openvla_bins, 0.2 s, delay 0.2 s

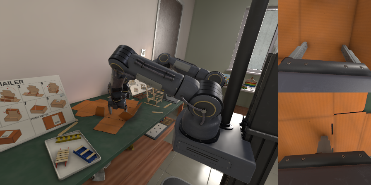R -123 109 1090, -9 95 30, 24 -27 93, 0. L -145 149 954, -2 83 55, 97 15 -20, 100. Base. Camera 461, 9 -95 -30

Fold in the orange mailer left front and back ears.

139 132 118 127 140 132 0 132 131 119 127 140 132 231 128 128 128
